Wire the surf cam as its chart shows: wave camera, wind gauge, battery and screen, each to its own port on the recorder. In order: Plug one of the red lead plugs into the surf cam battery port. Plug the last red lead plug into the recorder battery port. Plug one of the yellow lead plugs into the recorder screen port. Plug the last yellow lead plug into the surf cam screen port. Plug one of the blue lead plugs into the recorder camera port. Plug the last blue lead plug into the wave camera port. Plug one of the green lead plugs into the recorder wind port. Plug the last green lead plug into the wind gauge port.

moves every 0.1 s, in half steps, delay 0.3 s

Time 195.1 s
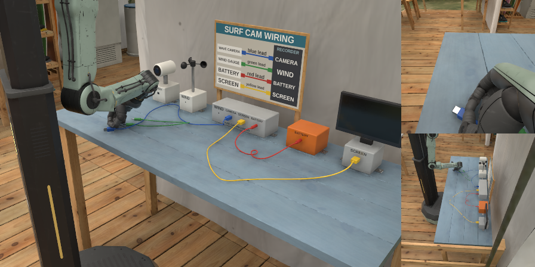C525 R410672628462586466453514587000t523549627i525563629m508553585r487549576e409610548

R499506493522500513500r500501497
R496506498513500509500t501506497i501495498m500500501r500500501
R494506504t500501499i500501500m500500506r500499505
R493506505t499494501i499507501m500500505r500499507
R495506506498500499500t499493502i499507502r500500506
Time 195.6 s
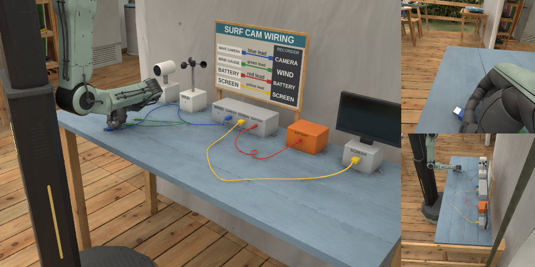C525 R410672627453586482452492587000t523549627i525563629m508553579r487550571e405610547

R496506504487500491500t499493502m500500503r500500504
R496508504472500484500t498494503
R496510504463500480500t498494503m500500503
R498510504461500479500t498494504m499500503
R499508502476500486500
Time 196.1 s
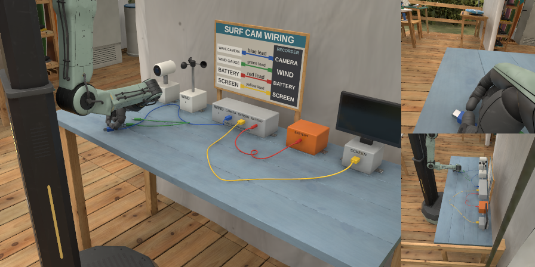C525 R409672629454586479451495587000t523545627i524570631m508552585r487549579e406610547

R498508499491500496500t497494505
Rm500500501
Rt496495505
R500508496t496492504i500502499
R504510493t495490504i499504499
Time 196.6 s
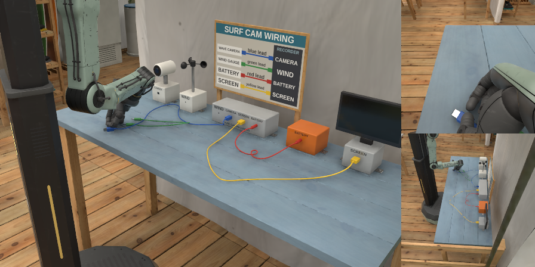C525 R409673629466584458453524585000t524543627i524570631m508552589r487548580e411611551

R507512490504500502500t495491504i499502500
R510512489508500506500t495488504i499504500
R509512487513500509500t494486504i499504500
R505516489517500511500
R504518493519500512500t494489505
